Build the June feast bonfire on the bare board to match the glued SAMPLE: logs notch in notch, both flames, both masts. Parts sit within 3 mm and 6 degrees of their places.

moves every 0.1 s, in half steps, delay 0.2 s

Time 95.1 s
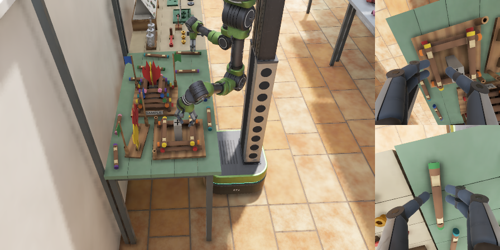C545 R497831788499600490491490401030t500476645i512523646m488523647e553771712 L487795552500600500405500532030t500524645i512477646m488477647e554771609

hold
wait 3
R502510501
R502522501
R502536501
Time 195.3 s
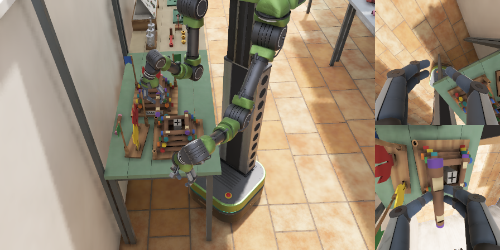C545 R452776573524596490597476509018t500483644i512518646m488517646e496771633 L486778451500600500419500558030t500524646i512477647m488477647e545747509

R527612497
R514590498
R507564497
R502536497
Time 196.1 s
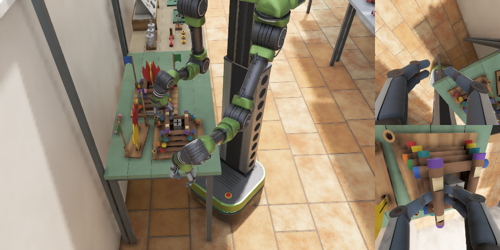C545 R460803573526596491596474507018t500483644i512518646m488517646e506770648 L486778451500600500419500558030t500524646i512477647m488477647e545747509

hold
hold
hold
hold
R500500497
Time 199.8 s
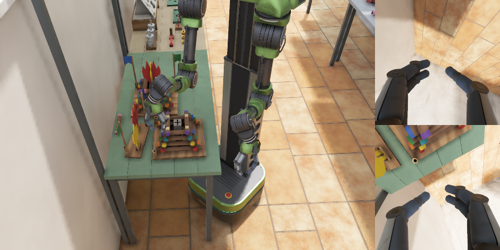C545 R453778526509594468593481470029t500476645i512523646m488523646e489766608 L554794472482586453594529518030t500524646i512477647m488477647e583771568

L575554571552538471500
L566560569547530482500
L553562560538522488500
L534558542523514495500
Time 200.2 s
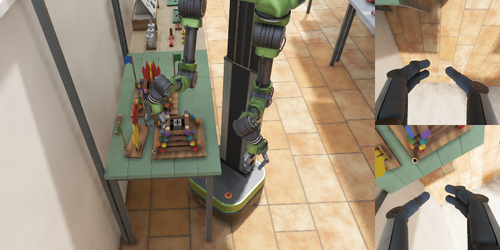C545 R453778526509594468593480470029t500476645i512523646m488523646e489766608 L567802484496598482600503494030t500524646i512477647m488477647e584770571

L518548523
L507530507
L502514501
hold
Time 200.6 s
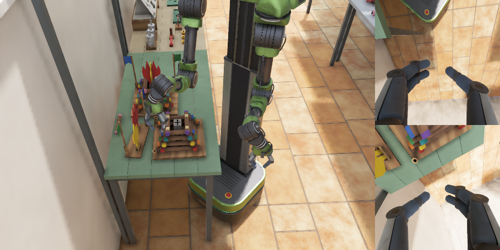C545 R453778526509594468593480470029t500476645i512523646m488523646e489766608 L574812494500600500599500484030t500524646i512477647m488477647e585769577

hold
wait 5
R500502497 L500504493
R498502496 L501506491
hold
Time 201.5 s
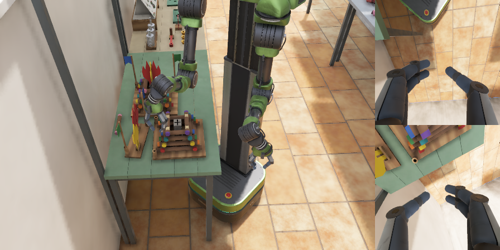C545 R453778526509594468593480470029t500476645i512523646m488523646e489766608 L575813494500600500599500484030t500524646i512477647m488477647e585769577

hold
R501502496
hold
hold
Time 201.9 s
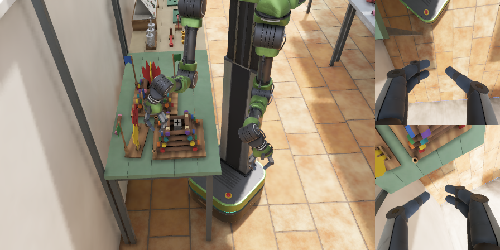C545 R452778526509594468593480470029t500476645i512523646m488523646e489766608 L575814493500600500599500484030t500524646i512477647m488477647e585769577

R501500498 L500500497
R500490497e500490503 L500490497e500490497
R500474497e499472502 L500474497e500472497
R500456497e500456500 L501456496e500456497
R501442498e498448499 L500444497e500450497
R501442498e497448498 L500442497e500450497
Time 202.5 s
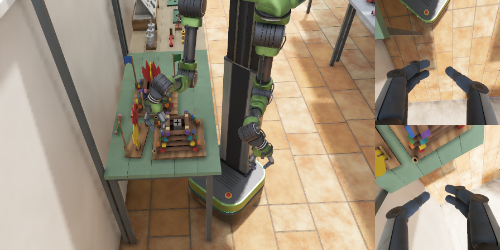C545 R452776526509594468593480470029t500476645i512523646m488523646e489764608 L575812493500600500599500484030t500524646i512477647m488477647e585768577

R501446496e498450499 L500446497e501450498
R501452496e499450502 L501452498e500450500
R501460496e501452506 L501462498e502450501
Re501464508 L501478498e502462501
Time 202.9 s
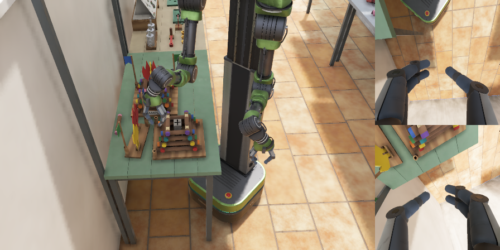C545 R453766526509594468593480470029t500476645i512523646m488523646e489755607 L575802493500600500599500484030t500524646i512477647m488477647e584759576

hold
hold
R500500497
hold
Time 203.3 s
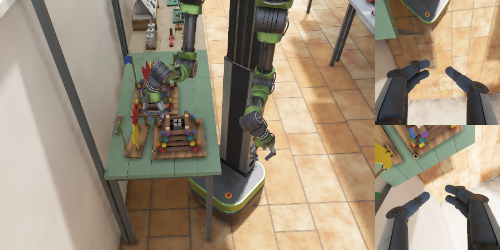C545 R453761526509594468593480470029t500476645i512523646m488523646e489748608 L575796493500600500599500484030t500524646i512477647m488477647e585752577

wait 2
B500499496
B500497488
B499494478
B498491469
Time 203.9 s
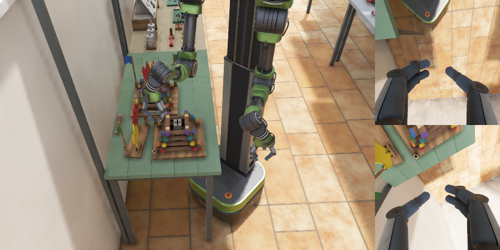C545 R452761527509594468593481470029t500476645i512523646m488523646e489748608 L574796493500600500599500483030t500524646i512477647m488477647e584752577

B498489460
B498487452
B497485444
B496483438
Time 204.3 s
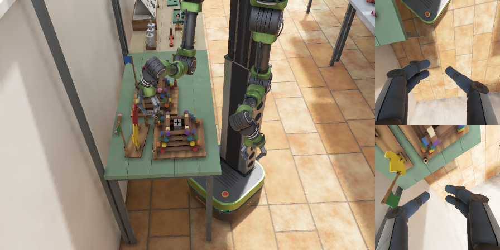C545 R443761539506594467590481461029t500476645i512523646m488523646e486748617 L562796495500600500597500475030t500524646i512477647m488477647e579752577

B496482432
B496480427
B495479423
B495479420
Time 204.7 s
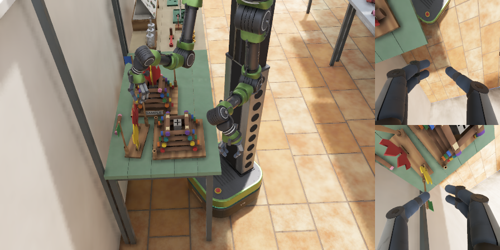C545 R427761566500594467582480446029t500476645i512523646m488523646e484748635 L536796501500600500591500458030t500524646i512477647m488477647e568752579

B495479418
B495478417
B495477418
B495478420
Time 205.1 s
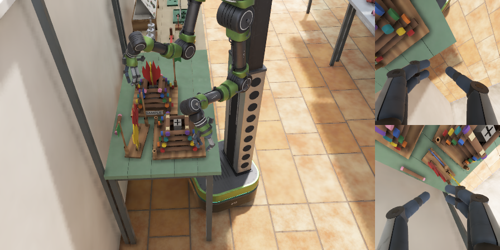C545 R414761604493594468567480428029t500476645i512523646m488523646e486748659 L504797515500600500578500437030t500524646i512477647m488477647e555752584

B496479424
B496481428
B496482432
B496484437
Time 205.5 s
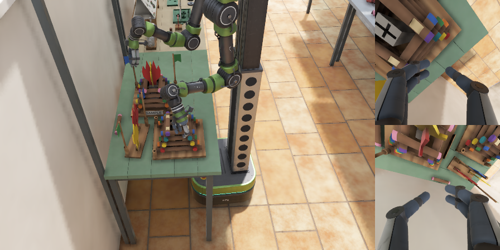C545 R411761651484594471545480413029t500476645i512523646m488523646e496748686 L475797542500600500559500419030t500524646i512477647m488477647e540752595

L503500500500500500500 B497485445
B498487453
B498489461
B498492469
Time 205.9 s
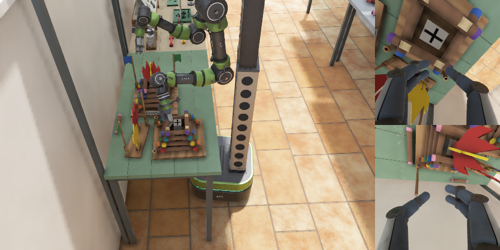C545 R416761679480594473530480407029t500476645i512523646m488523646e504748698 L461797560500600500545500411030t500524646i512477647m488477647e535752602

B499494478
B500497488
hold
hold
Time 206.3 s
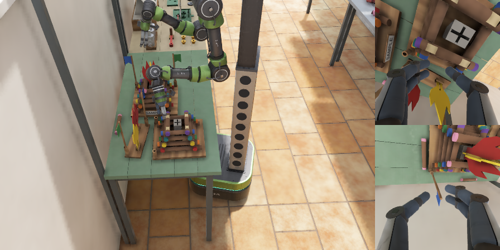C545 R420761695477594476521480404029t500476645i512523646m488523646e510748705 L454797573500600500536500407030t500524646i512477647m488477647e531752606

hold
hold
hold
hold
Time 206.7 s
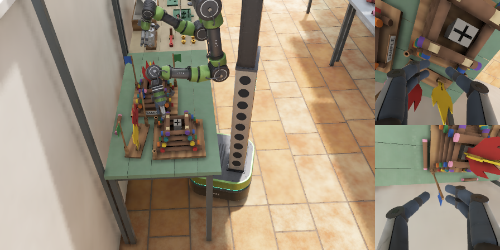C545 R420761695477594476521481404029t500476645i512523646m488523646e510748706 L453797573500600500535500406030t500524646i512477647m488477647e531752607

R503512502 L499484502
R502530501 L490470500500502500500
R503556500500502497500 L464454502501508498500
R503580502500504493500 L438448505502518497500
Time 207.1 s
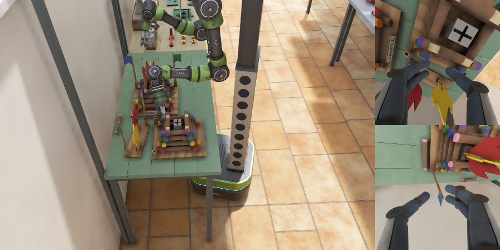C545 R421762696477594476521480404029t500476645i512523646m488523646e511749706 L453796573500600500535500406030t500524646i512477647m488477647e530752607

R503602502498506489500 L410448510503532495500
R502616504499506484500 L391454516505542493500
R503624502499508484500 L379460525503552492500
R503626502498508482500 L376466532503558492500
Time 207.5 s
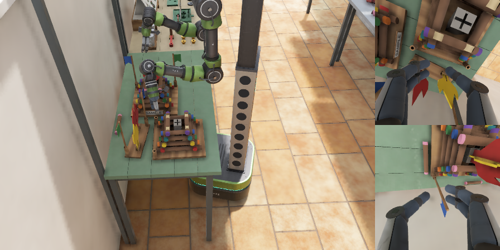C545 R421774696480595476518480404029t500476645i512523646m488523646e514749706 L444788574502600501526501403030t500524646i512477647m488477647e521753604

R503626502498508482500 L379468542503562490500
R503624502498508482500 L380468547503566490500
R503624502497510483500 L385468555503570490500
R503622502496508485500 L388470560500572490500
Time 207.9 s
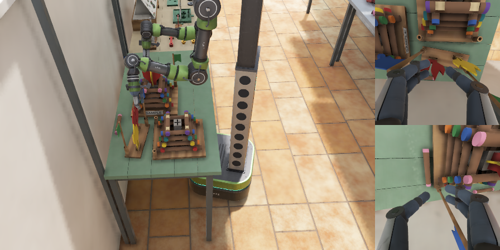C545 R421797696490597476511477403029t500476645i512523646m488523646e513749707 L422782579508600501493502400030t500524646i512477647m488477647e501752602

R505616503496506488500 L393476568500572490500
R503602502499504492500 L397488572497572490500
R503578502 L410520568497570490500
R502552501 L423554563497570490500
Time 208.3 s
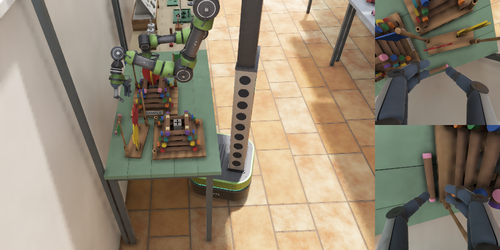C545 R421819696499597474504474403029t500476645i512523646m488523646e507747706 L401777589516599496452505413030t500524646i512477647m488477647e484748604

R504528501500502500500 L444588551494568491500
L461610541493568493500
R503500500500500500500 L476624530493564495500
L484630523493562495500
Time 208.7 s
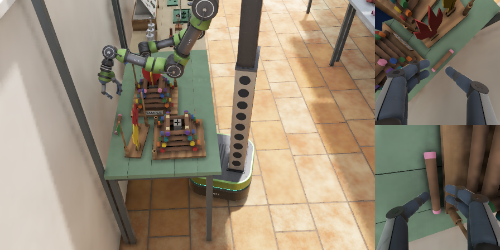C545 R421830696500597474502474403029t500476645i512523646m488523646e503746706 L386784600519597486420508441030t500524646i512477647m488477647e475744608

L491634516495556497500
L497634510494550498500
L503626507496538499500
L505612503497528500500
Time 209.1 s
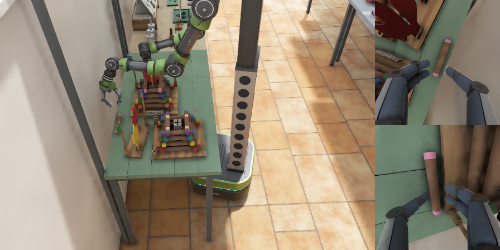C545 R421830696501597474502474403029t500476645i512523646m488523646e503746706 L382806604516595475404510475030t500524646i512477647m488477647e475744610

L504586501
L504560501
L503532500
hold
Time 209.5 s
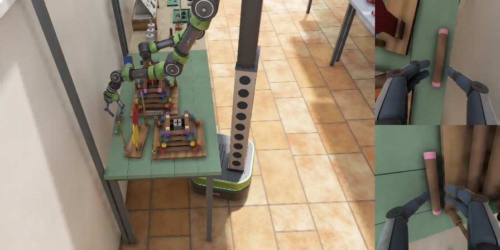C545 R421830696501597474502474403029t500476645i512523646m488523646e503746706 L381828605512595470401510494030t500524646i512477647m488477647e472743610

L503502500500500500500
hold
hold
hold
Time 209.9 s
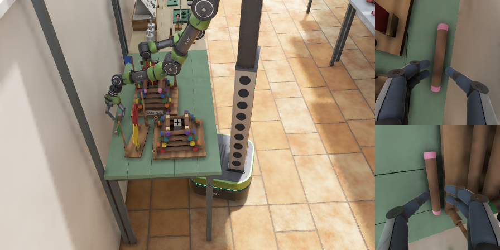C545 R421830696501597474502474403029t500476645i512523646m488523646e503746706 L381831605511595470401510494030t500524646i512477647m488477647e471742610

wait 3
R504498501 L506496502
R506496502 L506494502
L506494502
hold
hold
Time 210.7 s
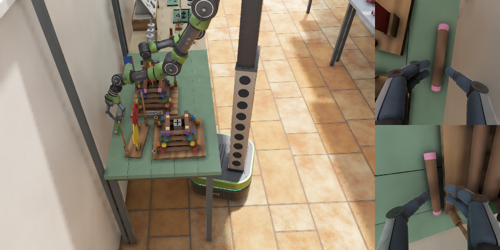C545 R422830696501597474502474403029t500476645i512523646m488523646e504746706 L381831605511595470401510494030t500524646i512477647m488477647e472743610

hold
L502510501
L500522500
L500534500
L500540500
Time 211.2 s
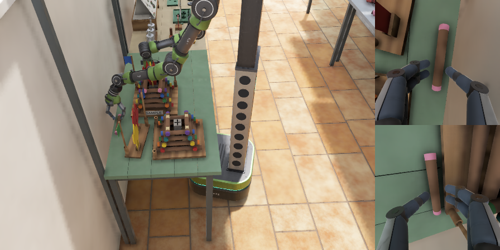C545 R422830697501597474502474403029t500476645i512523646m488523646e504746706 L382831605512595470401510494030t500524646i512477647m488477647e472743610

L500538500
L503530500
hold
hold
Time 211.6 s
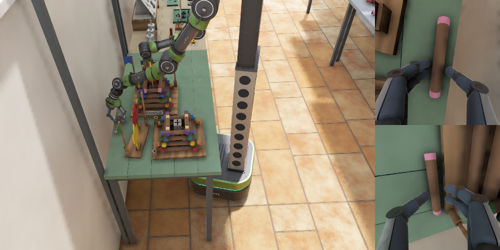C545 R422830697501597474502474403029t500476645i512523646m488523646e504746706 L381839605512595470401510494030t500524646i512477647m488477647e465739612

hold
Lt500497501i500504500m500505500
Li500505500
Lt500496500i500505500m500505500
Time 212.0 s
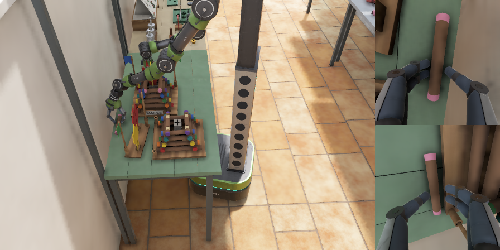C545 R422830697501597474502474403029t500476645i512523646m488523646e504746706 L381839605511595470401509494029t500523645i512477647m488477647e465738612

Lt500495500i500505500m500506500
Lt500498500i500501500m500501500
Lt500490497i500507498m500507498
Lt500482492i500513494m500513494
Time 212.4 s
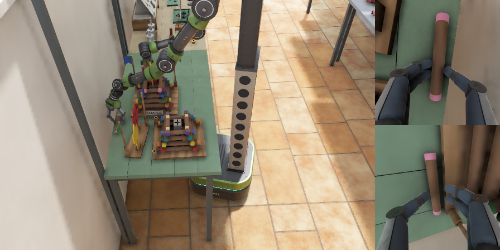C545 R422830697501597474502474403029t500476645i512523646m488523646e504746706 L380839605511595470401509494021t500521646i512482647m488482647e465738612

Lt500477489i500518492m500517492
Li500517493m500517493
L506502499i500517493
Lt500479491
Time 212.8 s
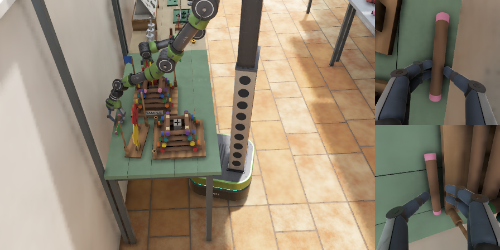C545 R422830697501597474502474403029t500476645i512523646m488523646e504746706 L381839605511595470401510494018t500518644i512483646m488483646e465738612

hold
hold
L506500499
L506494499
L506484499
